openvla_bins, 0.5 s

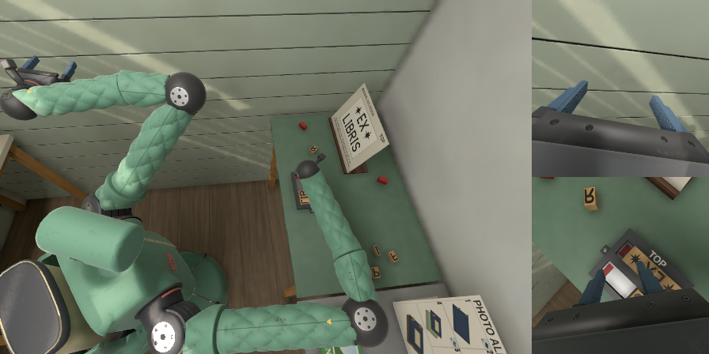R 197 -8 1142, 18 6 98, 88 44 -19, 56. L -726 -392 850, 3 -85 52, 99 10 11, 110. Base. Camera 1947, 4 -46 -89

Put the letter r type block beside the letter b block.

136 99 143 138 172 188 129 128 128 128 128 128 128 255 128 128 128
